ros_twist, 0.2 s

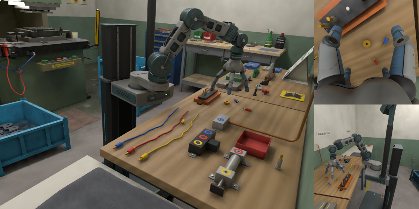R 439 337 109, 0 0 -100, 89 46 0, 160, tips 0 -93 158, 94 0 157, 0 93 158, -93 0 158. Base. Camera 1023 -812 492, -66 65 -39, 68 73 5

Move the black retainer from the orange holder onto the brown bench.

twist: {linear: {x: -0.011, y: -0.001, z: 0.004}, angular: {x: 0.00, y: 0.00, z: -0.13}}
gripper: {position: 0.149}
thumb: {thumb_x: 0.000, thumb_y: 0.061, thumb_z: -0.002}
index: {index_x: -0.060, index_y: 0.000, index_z: 0.002}
middle: {middle_x: 0.000, middle_y: -0.060, middle_z: 0.001}
ring: {ring_x: 0.062, ring_y: 0.000, ring_z: -0.003}
cmd_vel: {linear: {x: 0.000, y: 0.000}, angular: {z: 0.00}}
